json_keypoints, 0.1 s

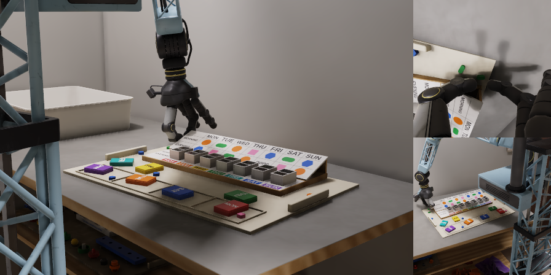R 747 282 834, 8 -7 -99, 99 13 7, 19, tips 0 -22 158, 30 125 157, 0 20 161, -30 124 157. Camera -505 -773 1199, 77 60 -22, 61 -79 0
{"arm": {"points": [737.2, 291.1, 952.8, 728.0, 279.6, 832.1, 766.4, 284.7, 835.0], "thumb": [0.0, -22.4, 157.7], "index": [30.3, 124.6, 157.0], "middle": [0.0, 19.8, 160.5], "ring": [-30.3, 124.5, 157.2]}}

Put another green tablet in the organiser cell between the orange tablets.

{"arm": {"points": [736.4, 291.5, 945.1, 727.1, 280.0, 824.4, 765.6, 285.1, 827.2], "thumb": [0.0, -22.3, 157.6], "index": [30.3, 124.5, 157.1], "middle": [0.0, 19.7, 160.5], "ring": [-30.3, 123.7, 157.5]}}
